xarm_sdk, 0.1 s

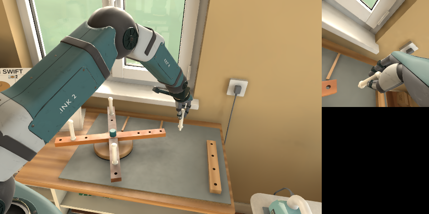R 753 -109 168, 2 0 -100, 98 -18 2, 9, tips 15 34 124, 24 57 125, 6 59 125. Base. Camera -17 -309 706, 79 30 -54, 40 -91 7
arm.set_servo_cartesian([753.3, -109.3, 168.1, 179.0, 0.1, 79.9])
arm.set_gripper_position(83)
arm.move_thumb(14.9, 33.9, 124.4)
arm.move_index(24.1, 57.1, 125.5)
arm.move_middle(6.5, 59.4, 125.2)
base.move(0.0, 0.0, 0.0)

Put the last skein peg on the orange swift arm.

arm.set_servo_cartesian([731.8, -60.0, 170.0, 179.0, 0.1, 83.4])
arm.set_gripper_position(0)
arm.move_thumb(16.0, 37.9, 123.6)
arm.move_index(22.9, 54.9, 124.9)
arm.move_middle(6.4, 57.6, 124.6)
base.move(0.1, 0.0, 0.0)
